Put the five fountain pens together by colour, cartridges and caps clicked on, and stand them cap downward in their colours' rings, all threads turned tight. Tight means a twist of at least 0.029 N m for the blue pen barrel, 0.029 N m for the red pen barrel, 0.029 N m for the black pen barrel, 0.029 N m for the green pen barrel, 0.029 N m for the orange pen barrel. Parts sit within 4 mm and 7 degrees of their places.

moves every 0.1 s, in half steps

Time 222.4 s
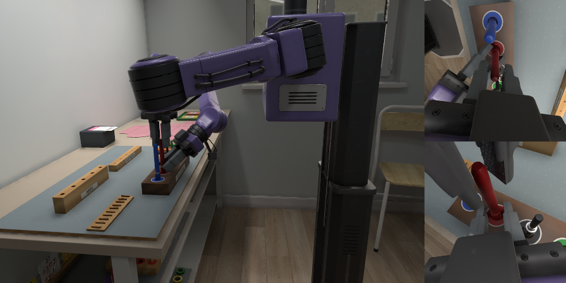C515 R459579471429557459450500587026e495507567 L460562471500600500409500542024e474510389

hold
R503496501 L500498500500498500500
R514484507 L502482499500484500500
R526470514 L500466500500470500500e496476501
R526472514e518502531 L500466500500470500500e496480501
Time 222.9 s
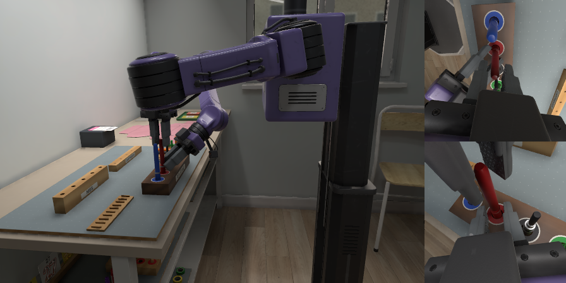C515 R461577472429557459450500586026e496506569 L460560471500600500406500535024e474508388

R515482509e525530534 Le497488502
Re531554532
Re534564530
R501488502502492496500e529532529 L499486491500490500500
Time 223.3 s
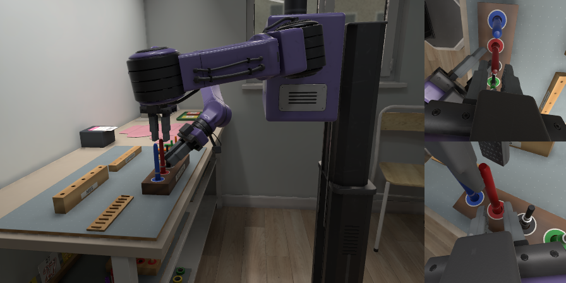C515 R463575473429558459450500586026e500512574 L459558471500600500404500527024e474506388

R509470503506482491500 L498462479500474500500
R513452506510470486500 L494450451498460501500
R512446504515464483500 L489458421498452501500e527466432
R510450508517460482500 L488480412499450498500
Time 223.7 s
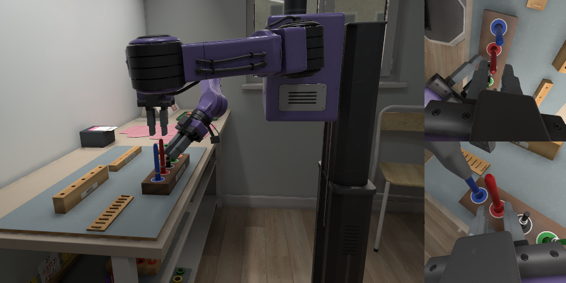C515 R465569474439564453439500579026e502506579 L459551465500600500400500510024e476501383

R507454510518458481500 L489498426499448498500
R507460517520458480500 L494506454499432498500
R504462524521458481500 L498506479500404500500e510480482
R504466531521458481500 L499502496500378500500e502476492
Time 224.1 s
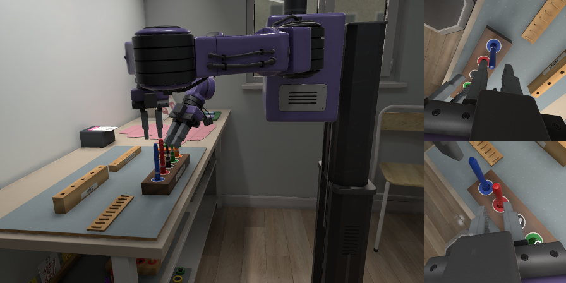C515 R466562476459575449422499562026e503485579 L457551455500600500404500472024e480498374

R502470535522458483500e520370465 L500500500500366500500
R497472538524458486500e520406475 L499500498500362500500
R496476541524458489500 L499500498500362500500
R496480545524458489500 L500500500500360500500
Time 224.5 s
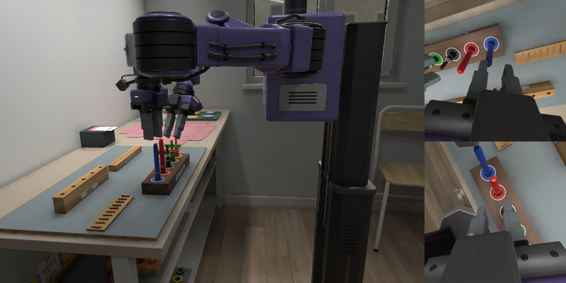C515 R466557482477584451409499542026e506468576 L457551455500600501451501413024e480494374

R498484552525458491500 L501500502499360498500e501466504
R498488554525456491500 L501498502497360499500
R497492557527456494500 L500498500499360498500e502468503
R495494558527456494500 L499498498500360500500
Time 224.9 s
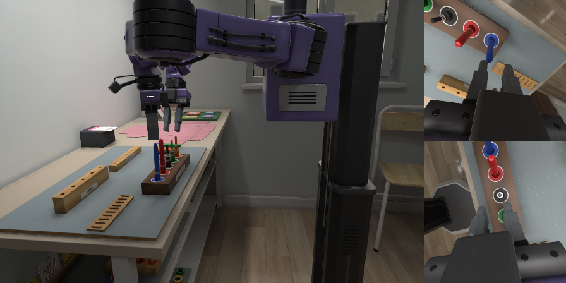C515 R465555491492591460402500518026e508471579 L457551455500600500529500404024e480487375

R493496562529458497500 L500500500500360500500e502470506
R491498566528458498500 L500500500498362501500
R490502569527458501500 L501500502498362501500e501470509
R490504572527458501500 L500500500500362500500
